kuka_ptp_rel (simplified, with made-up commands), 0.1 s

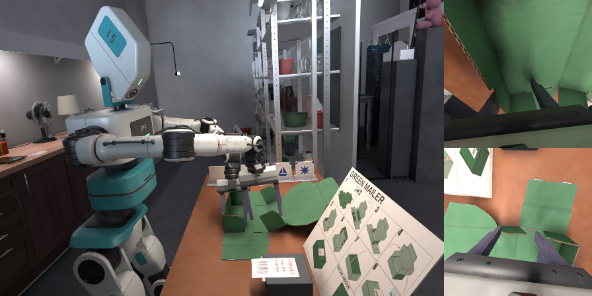R joints 92 14 -104 69 90 -74 -32, 576 -69 79, 14 -1 -99, -99 3 -14, 92. L joints 80 27 -103 92 94 -47 -32, 459 -13 18, 1 -48 -88, 100 -2 3, 70. Torso joints 365. Base. Camera 550 -1011 552, -11 97 -23, 99 10 -8

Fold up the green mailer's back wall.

R: PTP_REL {A1 0.28, A2 0.42, A3 0.65, A4 1.06, A5 1.28, A6 -1.62, A7 0.52}
R: GRIP(60.3)
